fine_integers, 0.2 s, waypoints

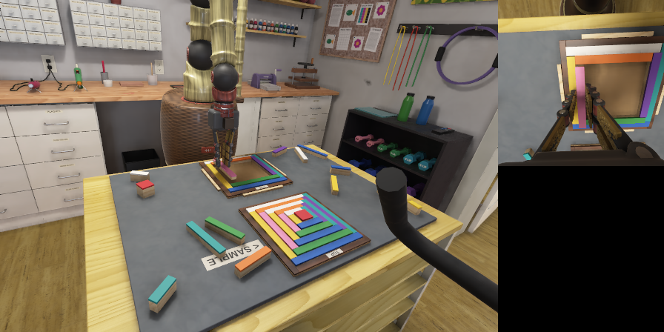R 456 -5 932, 4 1 -100, -17 98 0, 18. Base. Camera 1253 -233 1322, -83 34 -44, 34 94 9
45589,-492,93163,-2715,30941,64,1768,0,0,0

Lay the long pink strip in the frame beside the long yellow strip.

45312,-471,92300,-2715,30936,70,1284,-7,-21,-4
